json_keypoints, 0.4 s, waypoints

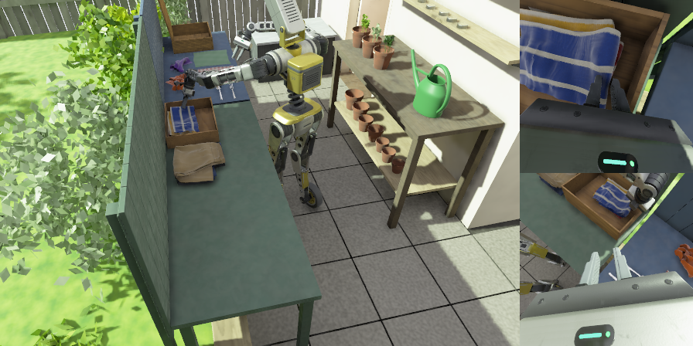R 477 79 1107, -12 71 -70, 89 39 24, 25. L 544 459 875, -6 48 -87, 91 -32 -24, 18. Base. Camera -1401 1300 2112, 60 -44 -66, -61 -79 -3
{"right": {"points": [491.7, -5.2, 1190.9, 456.8, 70.5, 1101.7, 497.1, 88.5, 1112.7]}, "left": {"points": [551.7, 401.5, 979.9, 561.7, 453.3, 870.5, 527.2, 465.5, 879.6]}, "base": [0.0, 0.0, 0.000]}

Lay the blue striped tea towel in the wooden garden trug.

{"right": {"points": [491.8, -5.2, 1190.9, 456.8, 70.5, 1101.7, 497.1, 88.4, 1112.7]}, "left": {"points": [553.3, 400.4, 1003.6, 565.7, 451.5, 894.1, 531.0, 463.8, 902.4]}}
